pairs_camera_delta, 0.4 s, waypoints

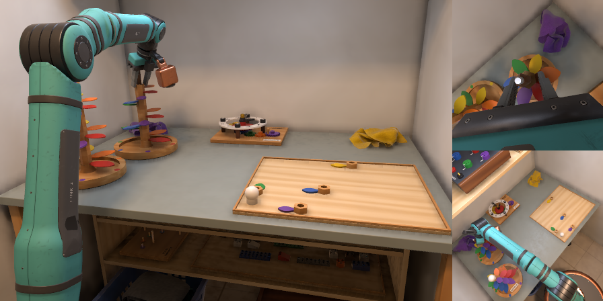R -330 -259 1413, -32 73 61, 70 -25 67, 42. Base. Camera 456, -4 -95 -31

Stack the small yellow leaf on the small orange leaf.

position x=+36 y=+3 z=-29 rotation rx=-0.4 ry=+0.4 rz=-0.3 | base forward=+0 left=+0 turn_left=+0.0
